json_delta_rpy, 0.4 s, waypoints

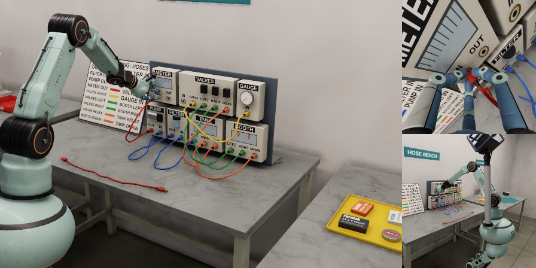R 691 74 235, 83 -15 -53, -55 -13 -82, 13, tips 0 -13 146, 14 6 147, -14 8 148. Base. Camera -787 -1092 748, 79 50 -35, 53 -85 1

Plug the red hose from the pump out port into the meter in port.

{"arm": {"position": {"x": -2.5, "y": -0.2, "z": -0.8}, "rotation": {"roll": -0.3, "pitch": 0.3, "yaw": 0.2}, "grip": 0.12, "thumb": {"thumb_x": 0.0, "thumb_y": -2.0, "thumb_z": 0.0}, "index": {"index_x": 1.6, "index_y": 0.8, "index_z": -0.3}, "middle": {"middle_x": -1.5, "middle_y": 0.7, "middle_z": -0.4}}}
